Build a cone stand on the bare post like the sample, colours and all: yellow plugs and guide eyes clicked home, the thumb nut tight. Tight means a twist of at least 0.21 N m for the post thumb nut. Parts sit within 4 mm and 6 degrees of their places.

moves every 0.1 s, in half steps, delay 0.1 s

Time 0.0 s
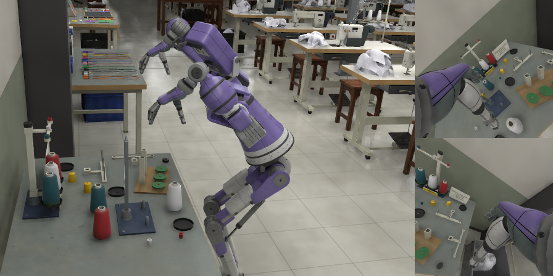C521 R452630787500600500400500499096t515488623i521606624m504606625r487607622e476606860 L472649680500600500600500501096t515512623i521394624m504394625r487393622e549652669

hold
R500494500 L500494500
R502480499e494494494 L502482499e484500497
R502462499e491484493 L502464499e475490496
R502448499501500502500e495470491 L500448500501500502500e472476497
R501446502e499464492 L500444500e476466498
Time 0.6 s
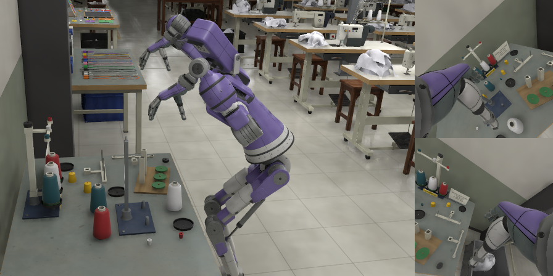C521 R453622787499600500400499499096t515488623i521606624m504606625r487607622e475602858 L473641680499600500600501501096t515512623i521394624m504394625r487393622e544650669

R502450499e502462495 L501448502e485462499
R502454499e503462497 L500454500e491460499
R500460500e502464499 L500460500e494464500
R498462501e502466499 L500462500e496464499
R496472499e500470500 L498470501e498470501
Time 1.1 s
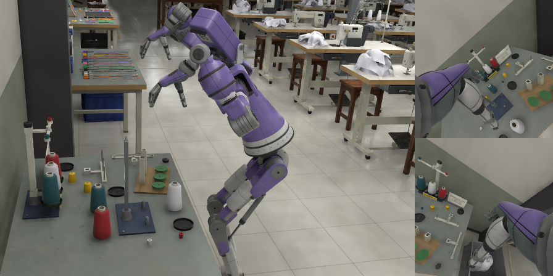C521 R453610787499600500400499499096t515488623i521606624m504606625r487607622e476593857 L473629680499600500600501501096t515512623i521394624m504394625r487393622e541640669

R496490499499500498500e496486501 L496488501499500498500e496486501
Re496498501 Le494498500
hold
hold
L502498499
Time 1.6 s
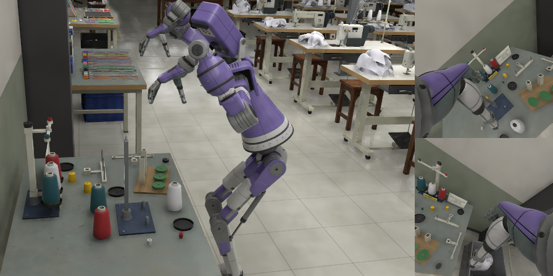C521 R452610787500600500400500499096t515488623i521606624m504606625r487607622e475591857 L472629680500600500600500501096t515512623i521394624m504394625r487393622e541638669

hold
B502503505
B505508514
B510515525
B514521536
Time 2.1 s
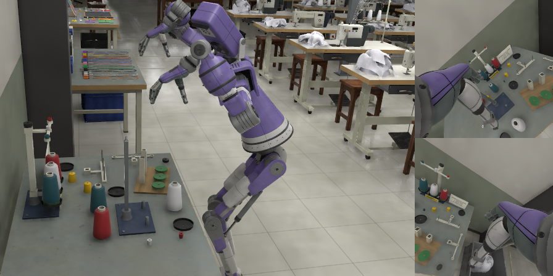C521 R451610782500600500400500496096t515488623i521606624m504606625r487607622e471591852 L475628675500600500600500504096t515512623i521394624m504394625r487393622e543638665

B518527545
B520531553
B522535559
B523538564
B524539565
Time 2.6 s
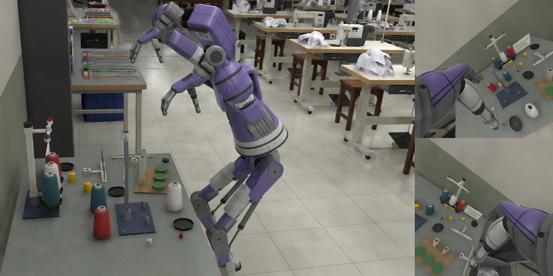C521 R446610744500600500403500477096t515488623i521606624m504606625r487607622e452591817 L490628644500600500597500523096t515512623i521394624m504394625r487393622e559638648

B523538564
B523538564
B522536560
B520532554
B517527547
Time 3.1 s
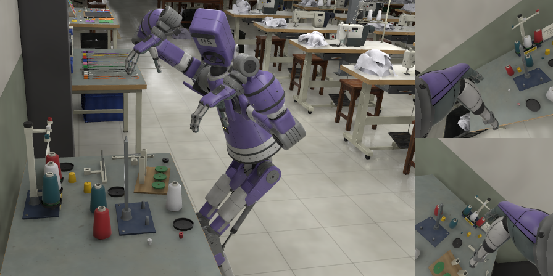C521 R449610701500600500410500456096t515488623i521606624m504606625r487607622e440591775 L514629613500600500590500544096t515512623i521394624m504394625r487393622e580638633

B514522539
B511516528
B507510517
hold
hold
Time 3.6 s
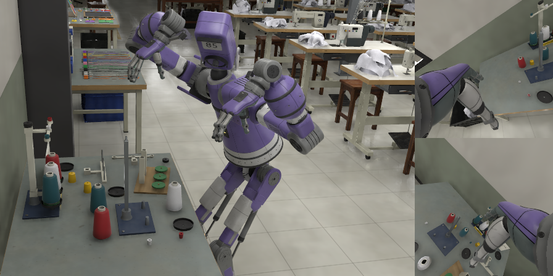C521 R453610684500600500414500448096t515488623i521606624m504606625r487607622e437591756 L526629602500600500586500552096t515512623i521394624m504394625r487393622e590638628

hold
hold
hold
hold
hold
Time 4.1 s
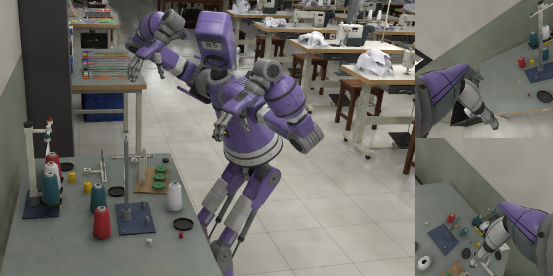C521 R453610685500600500414500448096t515488623i521606624m504606625r487607622e437591757 L525629603500600500586500552096t515512623i521394624m504394625r487393622e590638628

R504504499499500496500
R511508494496498489500
R519514489493496481500e493508505
R527520486491496475500e493508509
R535522486491496467500e491510510
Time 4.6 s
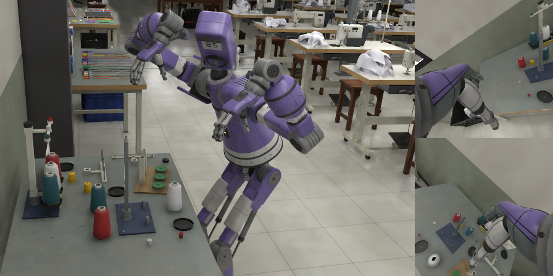C521 R458613683514599495416509446096t515488623i521606624m504606625r487607622e436593757 L525629603500600500586500552096t515512623i521394624m504394625r487393622e590638628

R545522482489496457500e486518509
R553520482487496450500e485520512
R562516483486498441500e482526515
R571506486487502432500e482528515
R576492486488506424500e481530517
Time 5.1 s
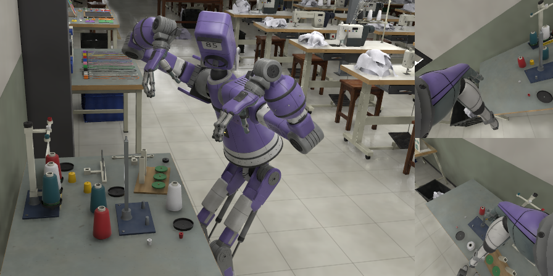C521 R476616678560579486430543443096t515488623i521606624m504606625r487607622e432598760 L525629603500600500586500552096t515512623i521394624m504394625r487393622e590638628

R575480489489510415500e479534520
R570462488493514405500e478538522
R560442490496518396500e478544522
R543424489501524387500e479544526
R519410487507528381500e480546528
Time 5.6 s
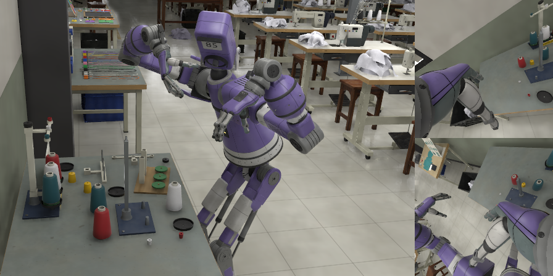C521 R492602675595514472473580447096t515488623i521606624m504606625r487607622e427607766 L525629603500600500586500552096t515512623i521394624m504394625r487393622e590638628

R488402483514530376500e483544529
R452404478521532370500e485546529
R417414474526534366500e485548535
R382434471531536362500e488550532
R352464469536536360500e489552536
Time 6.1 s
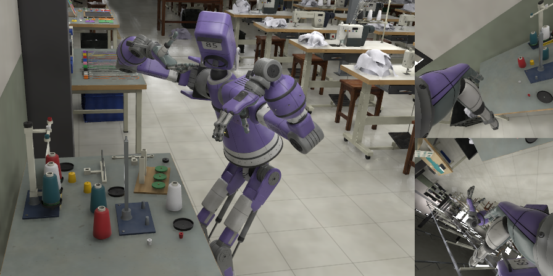C521 R476576668546433442555573459096t515488623i521606624m504606625r487607622e424618773 L526628603500600500586500552096t515512623i521394624m504394625r487393622e590638628

R328502469541538357500e492550537
R316546475543538356500
R313592485544540353500
R329634500546540357500e500546536
R351668516550542362500e502546535
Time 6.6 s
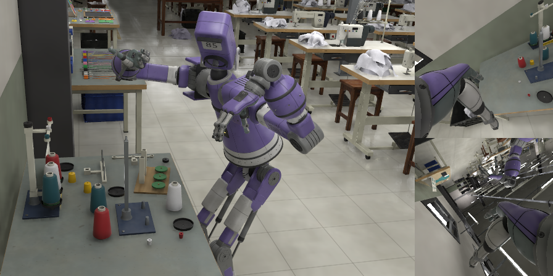C521 R423597662440480423580483442096t515488623i521606624m504606625r487607622e422630783 L525628603500600500586500552096t515512623i521394624m504394625r487393622e590638628

R377700536552544363500e504542537
R409710561552548370500e506538542
R431692594545550381500e511544556
R439644623533548400500e519552567
R442596639521546421500e526554576
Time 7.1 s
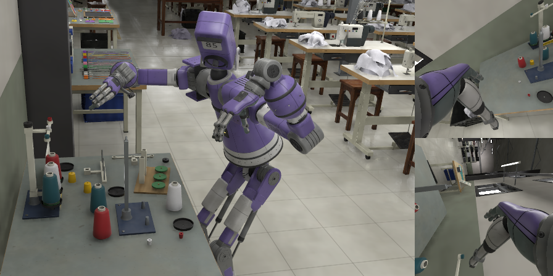C521 R403643682441568456518458411096t515488623i521606624m504606625r487607622e425642796 L526629603500600500586500552096t515512623i521394624m504394625r487393622e590638628

R454562637514540438500e530540574
R467554632513536447500e532532569
R482546625516532454500e533524565
R493540619517528458500e532514561
R501530608515522463500e532506555
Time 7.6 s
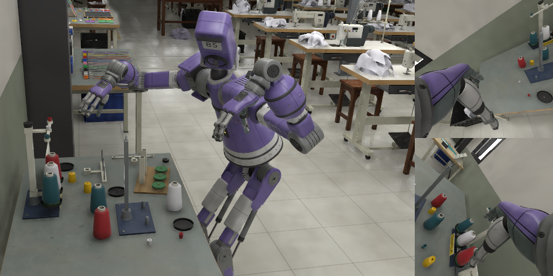C521 R397659716470593481473472408096t515488623i521606624m504606625r487607622e433650814 L525629603500600500586500552096t515512623i521394624m504394625r487393622e590638628

R509524599514520468500e530504549
R514518588514516472500e528498543
R516514577515514476500e523496536
R515506567512512481500e521494529
R515506554511508483500e517494524
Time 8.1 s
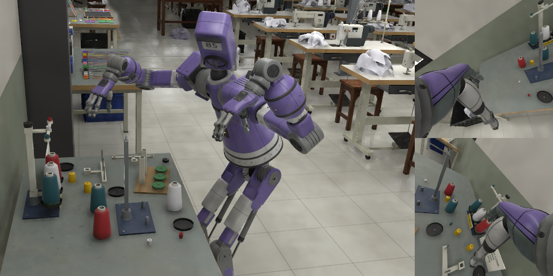C521 R402663738492600495455491411096t515488623i521606624m504606625r487607622e440649825 L526628603500600500586500552096t515512623i521394624m504394625r487393622e590638628

R514504542508506487500e515494520
R511502532507504489500e511496513
R507500521506504494500e505498507
R504500511
hold
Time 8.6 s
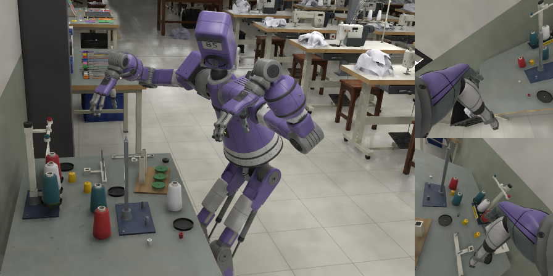C521 R405664746500600500452500413096t515488623i521606624m504606625r487607622e443648828 L525629603500600500586500552096t515512623i521394624m504394625r487393622e590638628

hold
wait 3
Ri501500500m501500500r500484501
Ri502500500r500456492
Ri502500500m502500500r502438465
Rr503452448
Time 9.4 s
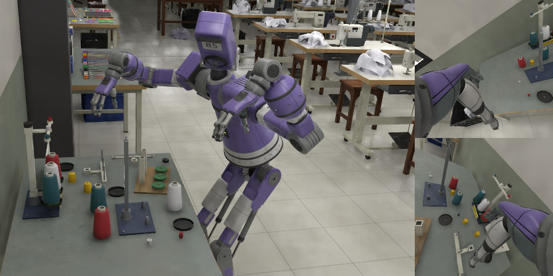C521 R405664746500600500452500413096t515488623i523606624m505606625r488562612e443648828 L525629603500600500586500552096t515512623i521394624m504394625r487393622e590638628

Rr503478457
Rr501496479
Rr500499493
Rr500500496
hold
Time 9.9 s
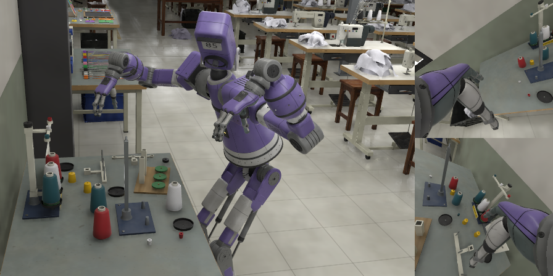C521 R405664746500600500452500413096t515488623i523606624m506606625r490539568e443648828 L525629603500600500586500552096t515512623i521394624m504394625r487393622e590638628

Li501500500r500516501
Li502500500m501500500r500543492
Lm502500500r502562465
Li502500500r503549448
hold
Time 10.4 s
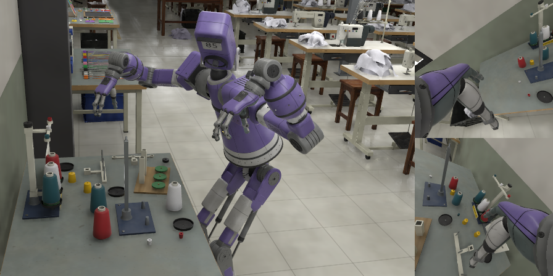C521 R405664746500600500452500413096t515488623i523606624m506606625r490540566e443648828 L525629603500600500586500552096t515512623i523394624m505394625r488449601e590638628

Lr501504479
Lr500501493
Rt500502500i501495501m500498500 Lr500499495
R495506504499502498500t500507501i501490501m500493500 Lr500499497
R491512510499506496500t500512501i500486501m500488500
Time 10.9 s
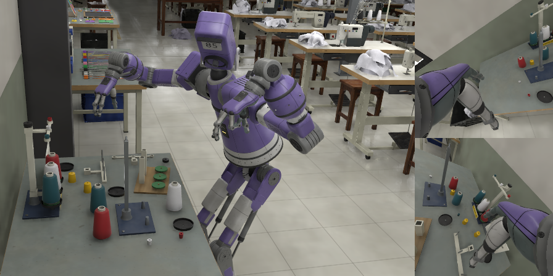C521 R405664746500600500451500413096t515490623i524600625m506604625r490540566e443648828 L526629603500600500586500552096t515512623i524395624m506394625r490460566e590638628

R486528513497512492500t500514501i500488500m500488500
R482544515496518489500t500511500i500489500m500488500
R477560514495524487500t500509500i500489500m500488500
R477568512495528485500t500510500i500495500m500488500
R477574508493528486500t500506500i500495500m500495500
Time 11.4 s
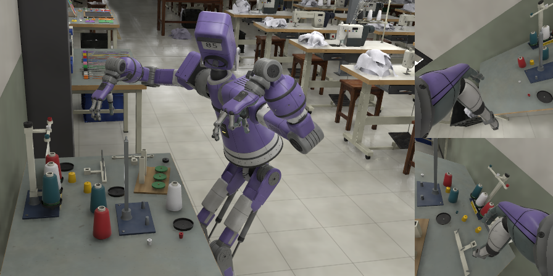C521 R401674749509600497439503421063t515506624i524583626m506586625r490540566e446649832 L525629603500600500586500552096t515512623i524395624m506394625r490460566e590638628

R475574509493528486500t500505500i500497500m500495500
R475574507493530486500t500504500
R475572507491530486500t500502500m500498500
R472572505490530489500t500511499i500494499m500494499r500501498
R468572507490530489500t499500500i500499500m500499500r500501500
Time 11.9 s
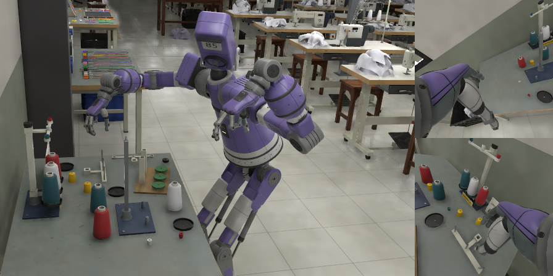C521 R394695751520597485420507440048t515515624i524578625m506579625r490540566e449654832 L525629603500600500586500552096t515512623i524395624m506394625r490460566e590638628

R468572507489530487500t500499500
R467572507489530487500t500496500r500500501
R466572505488530489500
R464568506489530491500
R466564505489530491500
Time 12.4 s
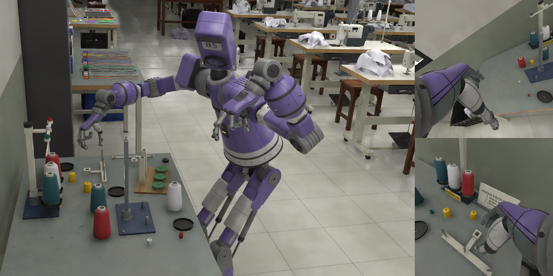C521 R385713752524592469408512462049t515515624i524578626m506579625r490541566e450664829 L525629603500600500586500552096t515512623i524395624m506394625r490460566e590638628

R467560503489528493500
R477548500490522495500
R487534498492514496500
R493518498497508499500
R497506499500504500500
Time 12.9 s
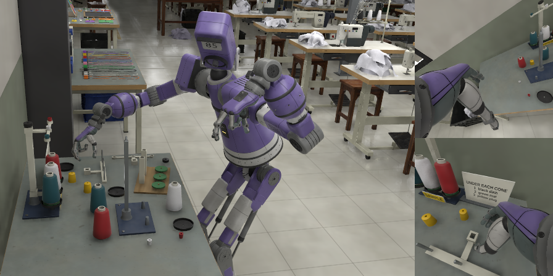C521 R380723751523588458404514477049t515515624i524578626m506579625r490541566e451671825 L525629603500600500586500552096t515512623i524395624m506394625r490460566e590638628

hold
hold
hold
R502518489t500505500i500495500m500496500
R505536477501502502500m500495500
R508546470t500505500i500495500m500495500
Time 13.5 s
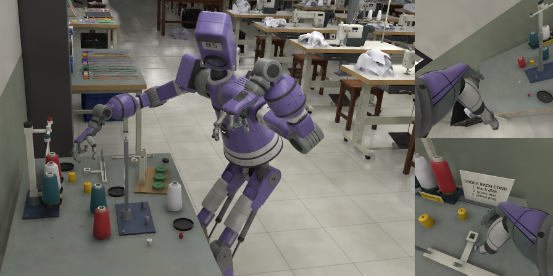C521 R380726750523588458404514478045t515517624i524576626m506577625r490541566e451674823 L526628603500600500586500552096t515512623i524395624m506394625r490460566e590638628

R507544470t500504500i500494500m500495500
R505536477t500503500i500495500m500495500
R503524484t500503500i500494500m500495500
Rt500503500i500494500m500495500
Rt500503500i500494500m500496500
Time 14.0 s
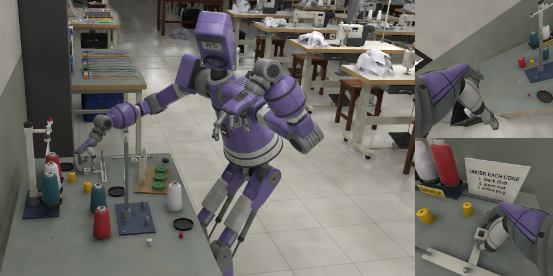C521 R381734744521588458403513479031t515522624i524568626m506568625r490541566e451678818 L526628603500600500586500552096t515512623i524395624m506394625r490460566e590638628

Rt500504500i500494500m500495500
Rt500504500i500499500m500495500
Rt500505500m500501500
Rt499503500m500501500
Rt500512498i499491498m500494498r500500499
Rt501524493i498485495m500487495r500500497
Rt503533488i497481493m499483492
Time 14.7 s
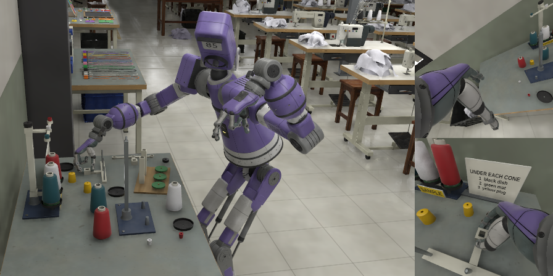C521 R381734744521588458403513479025t516524625i524563626m506565625r490541566e451678818 L526629603500600500586500552096t515512623i524395624m506394625r490460566e590638628

Rt502532488m499484493r500500497
Rt502532488i497482493m499484493r500500497
hold
R502504499r500500497 L500502500t500497501i500505501m500503500
R502492495 L498516501t500495501m500505500
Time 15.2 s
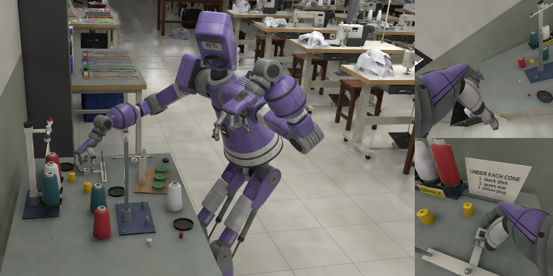C521 R381734744521588458403513479022t516526624i523562626m506564625r490541561e451678818 L526629603500600500586500552096t515512623i524395624m506394625r490460566e590638628

R508474487r500500497 L498536501
R513448466t502529490i498483494m499485494 L499566504500506500500t500492502i500504501m500505500r500500499
R523430443t503526492i498485495m500487495r500501497 L499590509500512500500t500499500i500499500m500501500r500500499
R529420426t503524492i498486495 L498610518500516500500t500501500i500499500r500501500
R535422424t504528491i497485495m500485494 L496610525500518500500r500500501
